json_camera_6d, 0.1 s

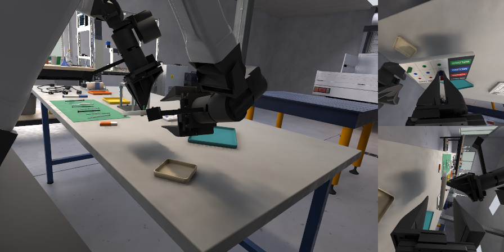R -58 -30 539, -55 2 83, -5 -100 -1, 59. L -130 -57 623, 42 87 27, -50 -2 86, 9. Camera 241, 9 -96 -26
{"right": {"position": [-0.058, -0.030, 0.539], "rotation": [-0.833, 0.045, -0.552, -0.048, -0.999, -0.009], "gripper": 0.059}, "left": {"position": [-0.130, -0.057, 0.623], "rotation": [-0.754, 0.499, -0.426, -0.503, -0.022, 0.864], "gripper": 0.009}}

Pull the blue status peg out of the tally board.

{"right": {"position": [-0.067, -0.032, 0.548], "rotation": [-0.830, 0.053, -0.556, -0.046, -0.999, -0.026], "gripper": 0.059}, "left": {"position": [-0.131, -0.056, 0.622], "rotation": [-0.758, 0.494, -0.426, -0.498, -0.015, 0.867], "gripper": 0.004}}
